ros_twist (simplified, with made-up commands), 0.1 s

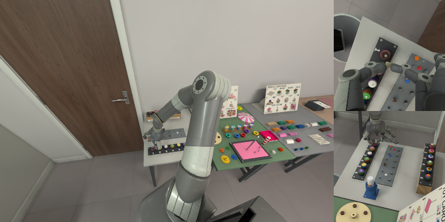R 473 -71 59, 6 17 -98, 100 -4 5, 8, tips 0 -19 158, 30 115 164, 0 12 160, -30 120 161. Camera 11 111 826, 64 -41 -66, -54 -84 0

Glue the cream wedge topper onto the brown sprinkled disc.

twist: {linear: {x: -0.015, y: 0.065, z: -0.037}, angular: {x: -0.03, y: -0.03, z: 0.33}}
gripper: {position: 0.000}
thumb: {thumb_x: 0.000, thumb_y: 0.000, thumb_z: 0.000}
index: {index_x: 0.000, index_y: 0.000, index_z: 0.000}
middle: {middle_x: 0.000, middle_y: 0.000, middle_z: 0.000}
ring: {ring_x: 0.000, ring_y: 0.000, ring_z: 0.000}
